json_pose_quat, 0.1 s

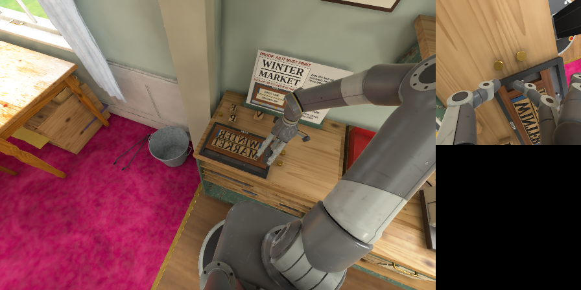R 524 60 94, -6 -5 -100, -89 45 4, 25, tips 0 -29 175, 30 122 159, 0 20 176, -30 122 159. Base. Camera 2 180 878, 46 17 -87, 35 -94 0
{"arm": {"position": [0.524, 0.060, 0.094], "rotation": [0.040, 0.527, -0.849, 0.004], "gripper": 0.025, "thumb": [0.000, -0.029, 0.175], "index": [0.030, 0.122, 0.159], "middle": [0.000, 0.020, 0.176], "ring": [-0.030, 0.122, 0.159]}, "base": [0.000, 0.000, 0.000]}

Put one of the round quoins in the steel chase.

{"arm": {"position": [0.530, 0.037, 0.090], "rotation": [0.048, 0.504, -0.862, -0.004], "gripper": 0.033, "thumb": [0.000, -0.029, 0.176], "index": [0.030, 0.125, 0.157], "middle": [0.000, 0.027, 0.178], "ring": [-0.030, 0.124, 0.157]}}
